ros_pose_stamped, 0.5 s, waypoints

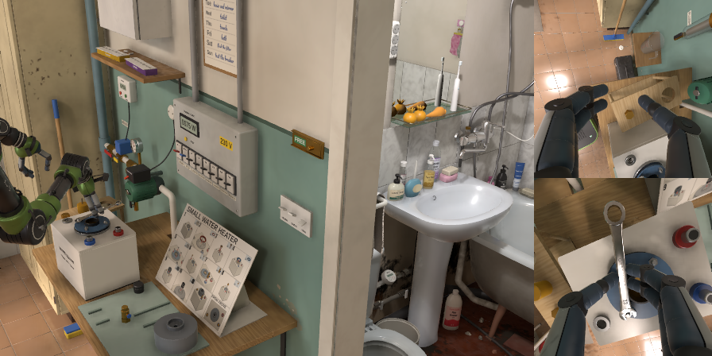R 586 105 253, 26 -8 -96, -43 -90 -4, 8, tips 0 -14 144, 12 12 145, -12 12 146. L 550 440 321, 31 14 -94, 87 -44 22, 42, tips 0 30 146, 12 -28 146, -12 -29 147. Base. Camera -408 -1610 1207, 68 62 -40, 67 -74 1
right_pose: {position: {x: 0.5856, y: 0.1053, z: 0.2528}, orientation: {x: 0.965, y: -0.222, z: 0.137, w: 0.012}}
right_gripper: {position: 0.0084}
right_thumb: {thumb_x: 0.0000, thumb_y: -0.0137, thumb_z: 0.1441}
right_index: {index_x: 0.0115, index_y: 0.0118, index_z: 0.1453}
right_middle: {middle_x: -0.0115, middle_y: 0.0119, middle_z: 0.1458}
left_pose: {position: {x: 0.5503, y: 0.4403, z: 0.3212}, orientation: {x: 0.831, y: 0.529, z: 0.173, w: 0.025}}
left_gripper: {position: 0.0416}
left_thumb: {thumb_x: 0.0000, thumb_y: 0.0300, thumb_z: 0.1456}
left_index: {index_x: 0.0115, index_y: -0.0285, index_z: 0.1464}
left_middle: {middle_x: -0.0115, middle_y: -0.0289, middle_z: 0.1466}
base: {forward: 0.0000, left: 0.0000, turn_left: 0.000}

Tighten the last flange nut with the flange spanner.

right_pose: {position: {x: 0.5829, y: 0.0995, z: 0.2520}, orientation: {x: 0.959, y: -0.249, z: 0.137, w: 0.018}}
right_gripper: {position: 0.0000}
right_thumb: {thumb_x: 0.0000, thumb_y: 0.0001, thumb_z: 0.1382}
right_index: {index_x: 0.0115, index_y: 0.0065, index_z: 0.1433}
right_middle: {middle_x: -0.0115, middle_y: 0.0038, middle_z: 0.1428}
left_pose: {position: {x: 0.5502, y: 0.4398, z: 0.3214}, orientation: {x: 0.831, y: 0.529, z: 0.173, w: 0.024}}
left_gripper: {position: 0.0420}
left_thumb: {thumb_x: 0.0000, thumb_y: 0.0299, thumb_z: 0.1450}
left_index: {index_x: 0.0115, index_y: -0.0287, index_z: 0.1464}
left_middle: {middle_x: -0.0115, middle_y: -0.0290, middle_z: 0.1467}
base: {forward: 0.0000, left: -0.0001, turn_left: 0.000}
